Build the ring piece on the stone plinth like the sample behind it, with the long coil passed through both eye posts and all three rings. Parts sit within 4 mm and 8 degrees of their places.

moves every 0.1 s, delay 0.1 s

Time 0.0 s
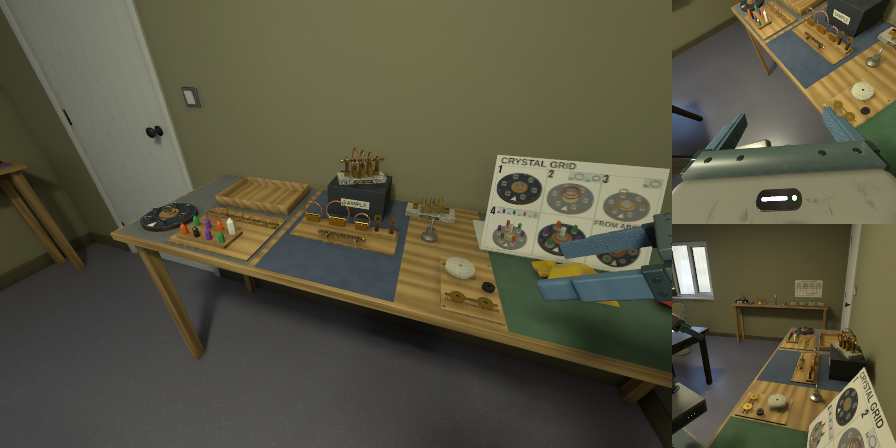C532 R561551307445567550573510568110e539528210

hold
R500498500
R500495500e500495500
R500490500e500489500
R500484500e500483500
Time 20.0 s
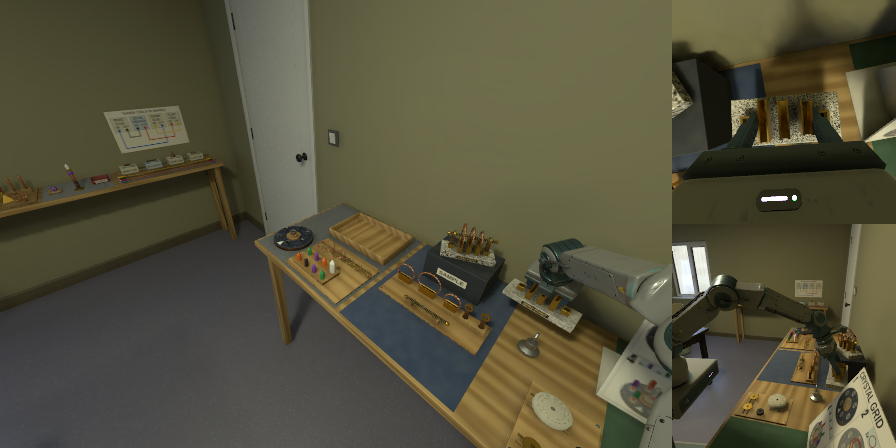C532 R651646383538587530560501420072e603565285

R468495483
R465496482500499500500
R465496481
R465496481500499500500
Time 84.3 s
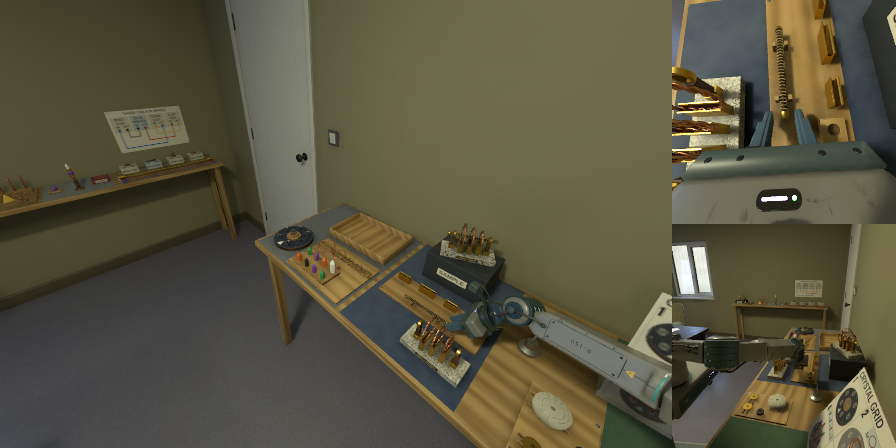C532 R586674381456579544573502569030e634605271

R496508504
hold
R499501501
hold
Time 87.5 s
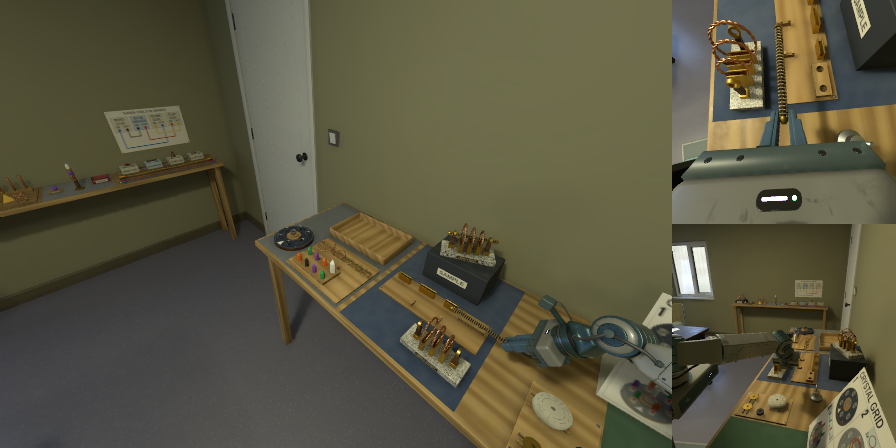C532 R608654349458579546574501567013e641594236

R507504467
R508505461
R508505459500500501500
R508505458
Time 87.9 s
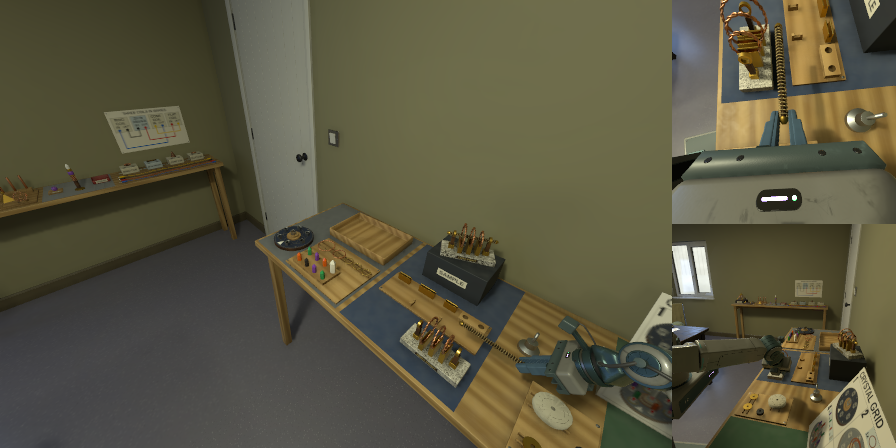C532 R611656335459579546574500567013e641595223

R507506459
R504507462
R499509467
R491510478
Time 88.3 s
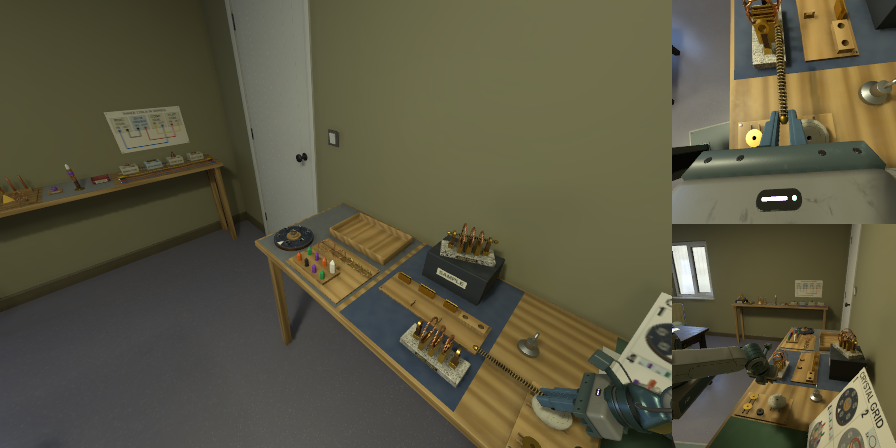C532 R613659319458578546575500567013e638597207

R485510489
R486507499
R490503504
R494500505
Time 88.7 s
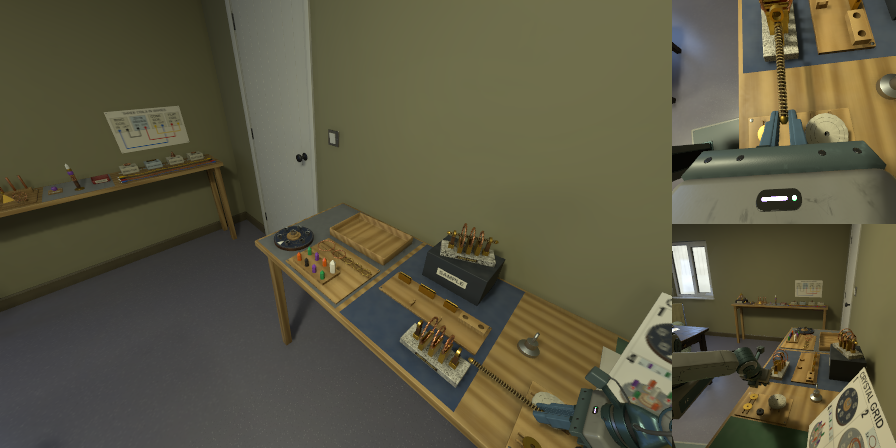C532 R609662315458578546575501567013e637597201

hold
hold
hold
hold
R498500504
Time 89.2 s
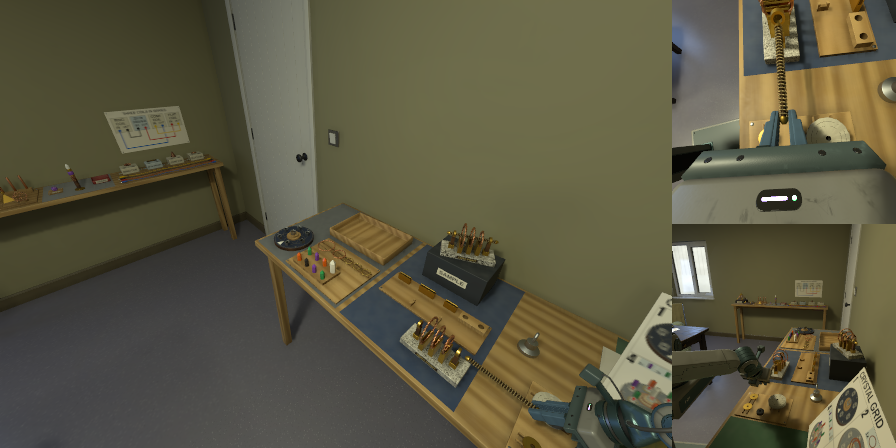C532 R607662316458578546574501567013e637597203

R496500507
R494500509
R493500508500499499500
R493500508
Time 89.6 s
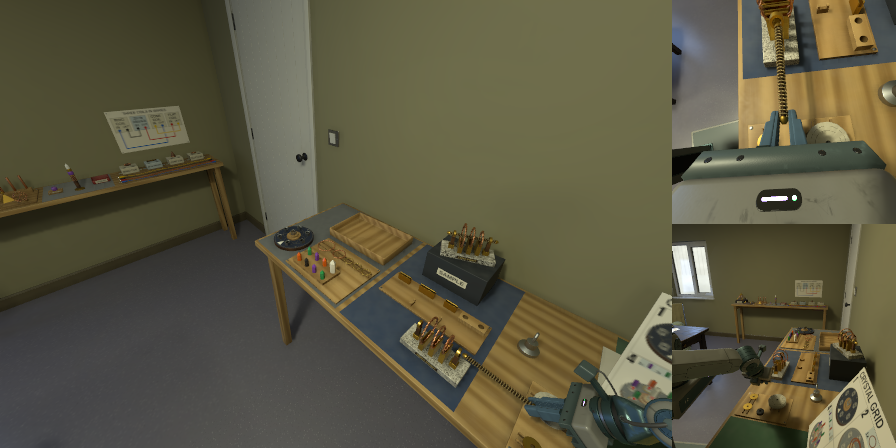C532 R606662318458578546574501567013e638596206

R492500509500500500500
R490500512
R488500513
R486499515
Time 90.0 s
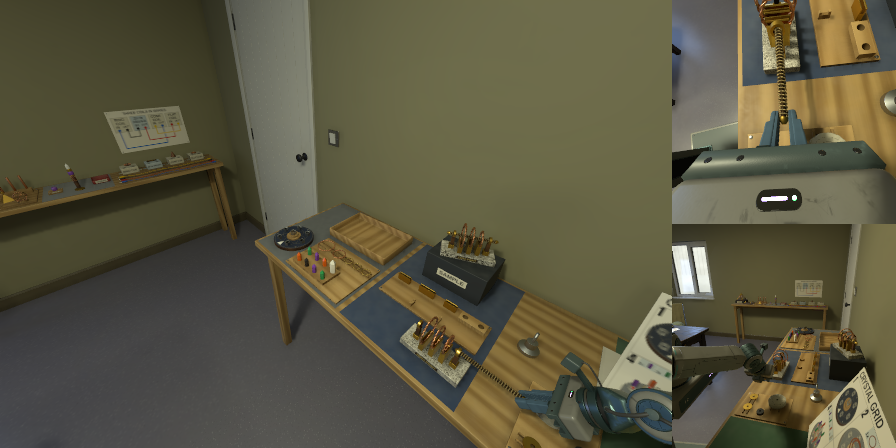C532 R603662322458579546574500567013e639595211

R485499516
R484499518
R484500520
R484499520
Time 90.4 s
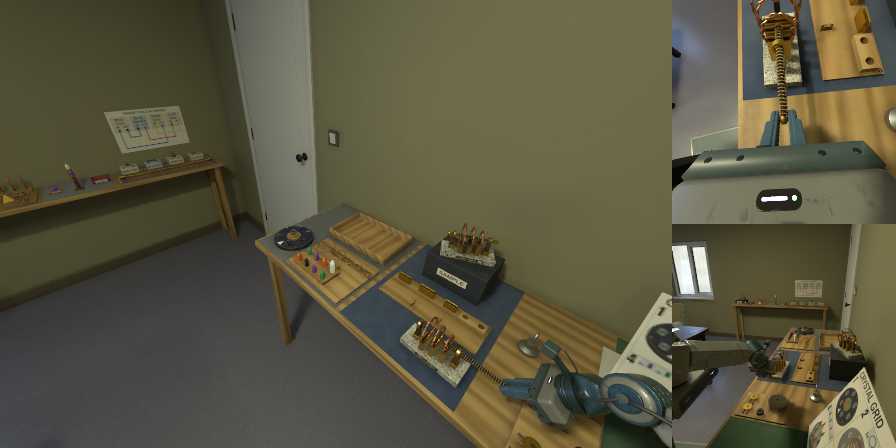C532 R596662329458579545574501567013e639592219

R484499518
R485499516
R486500515
R488500513
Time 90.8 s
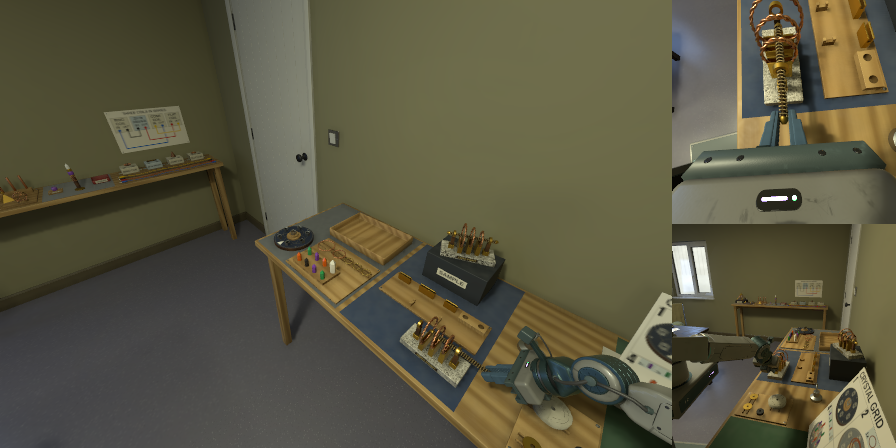C532 R590662336458579545574501567013e639589229

R490499511
R492499510
R493499509
R492500508
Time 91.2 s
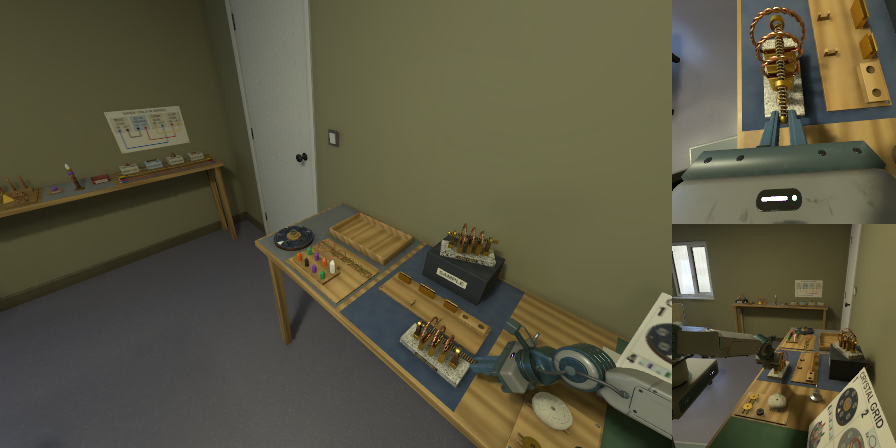C532 R585662341458579545574501567013e638587236

R492500508
R492501508
R493501508
R496500505
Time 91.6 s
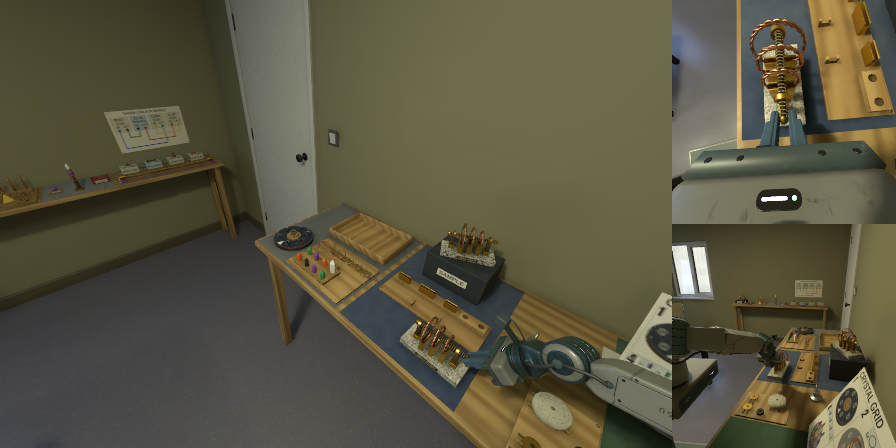C532 R582662345458579545574501567013e638586241

hold
hold
hold
hold
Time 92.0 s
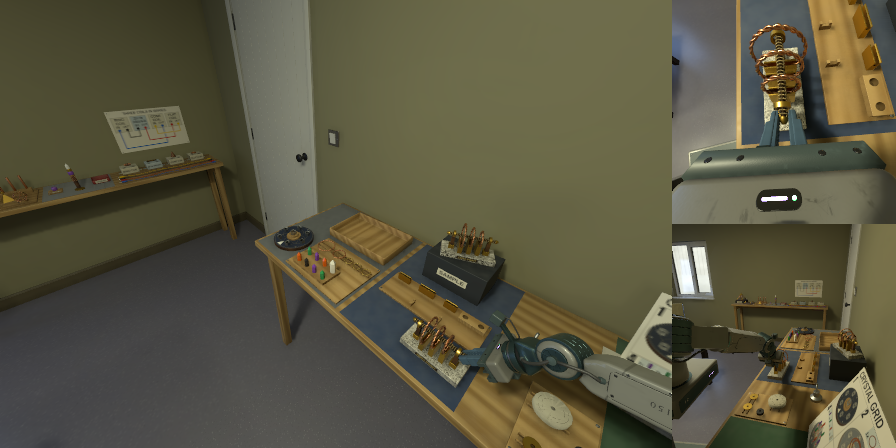C532 R581662346458579545574501567013e637586242

R500500500500500500512
hold
hold
hold
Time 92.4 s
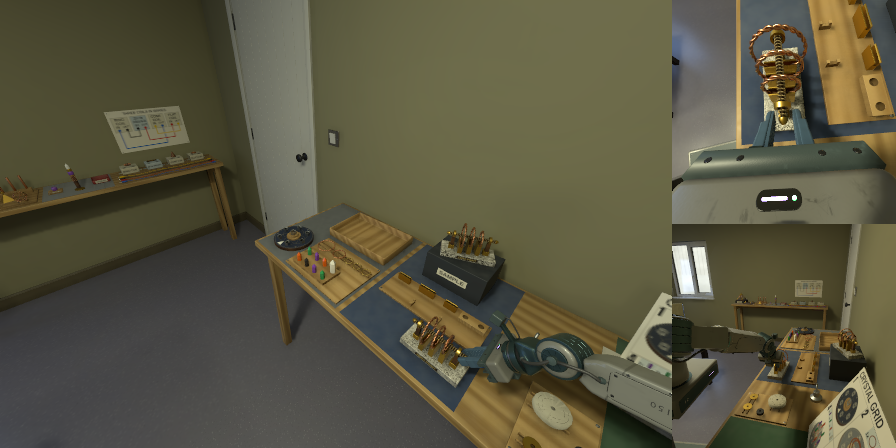C532 R581662346458579545574501567025e637586242

R501499499
R504497495
R508494489500500500504
R511487481
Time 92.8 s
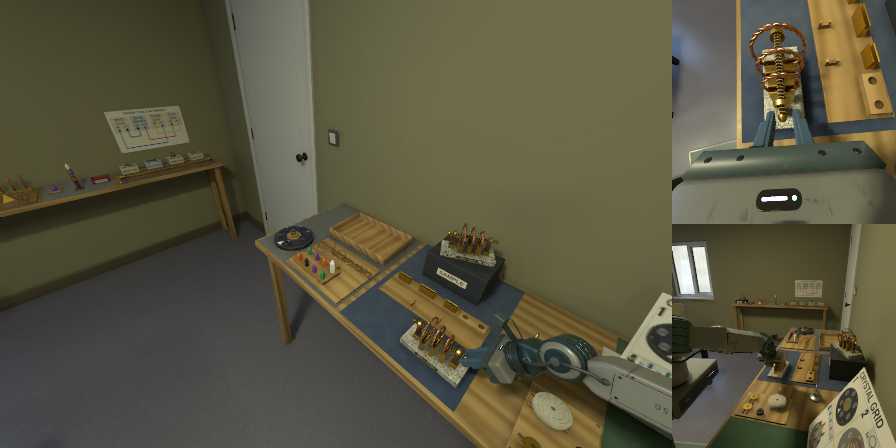C532 R582662345458579545574501567025e637586241

R511480474500500500511
R507471469
R501466467500500500508
R498466469
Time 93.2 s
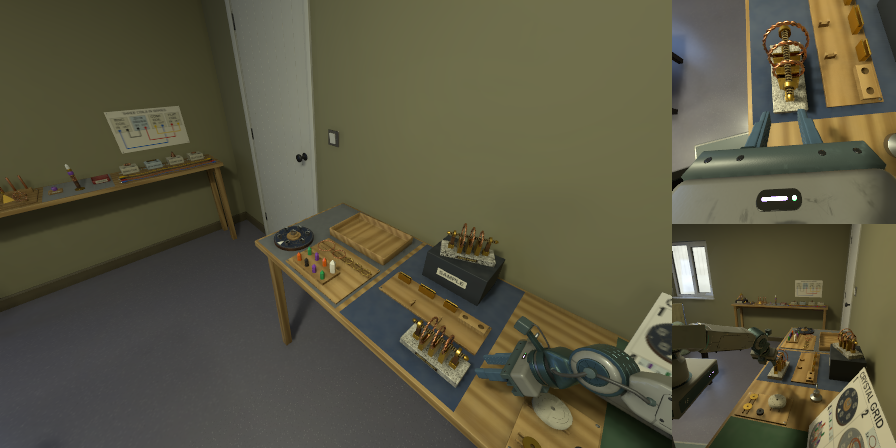C532 R586652334459579546574500567047e637584228

R498470473500500500504
R499478480
R499486487
R499493494
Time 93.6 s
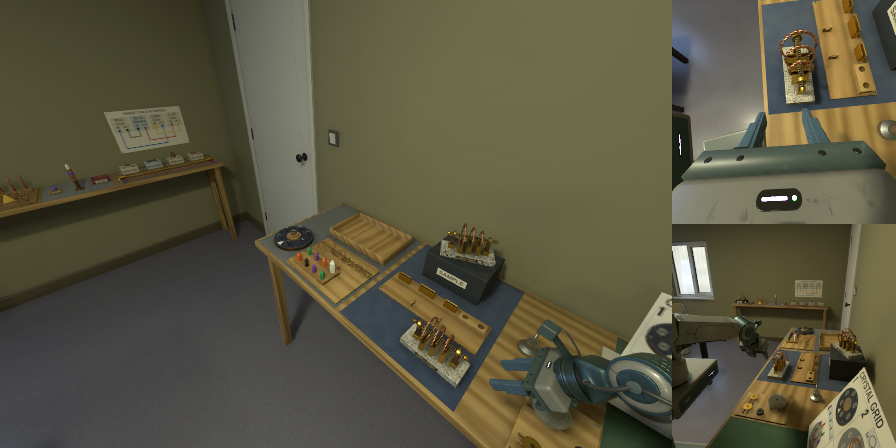C532 R585641324459579546575500567051e634580214

hold
hold
hold
hold
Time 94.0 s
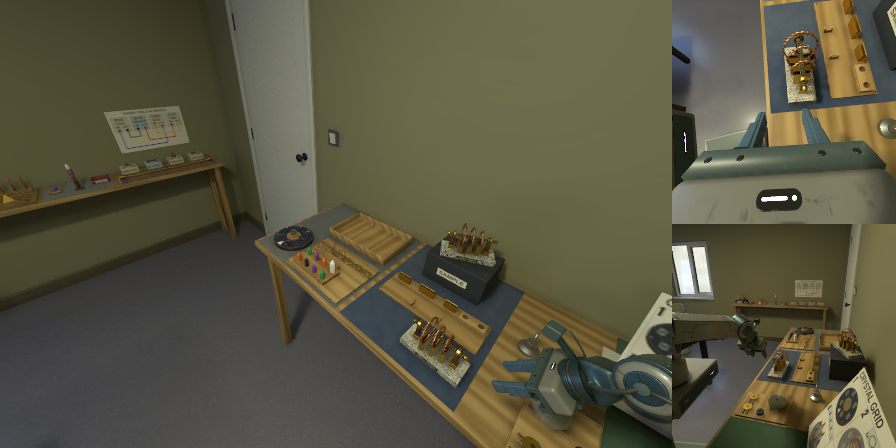C532 R585640323459579546574500567051e633579212

hold
hold
hold
hold
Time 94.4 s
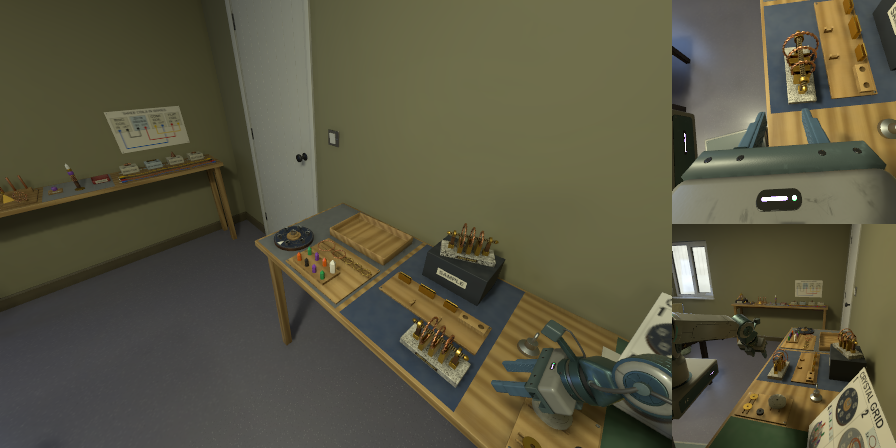C532 R585640323459579546574500567051e633579212

hold
hold
hold
hold
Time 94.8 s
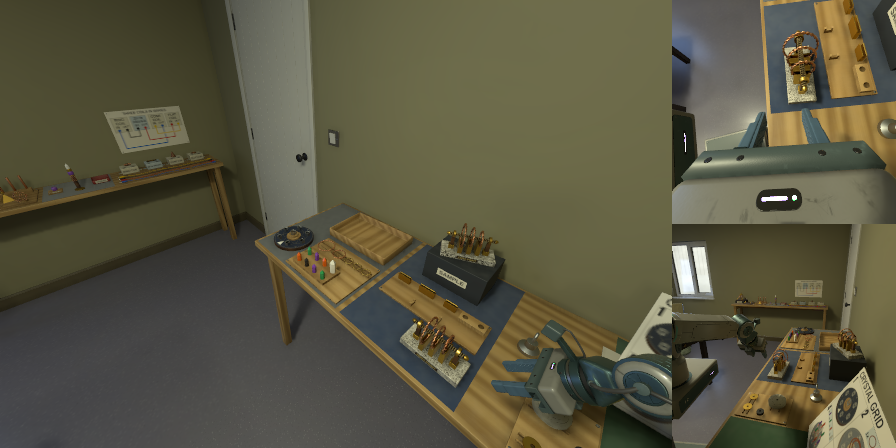C532 R585640323459579546574500567051e633579212

done
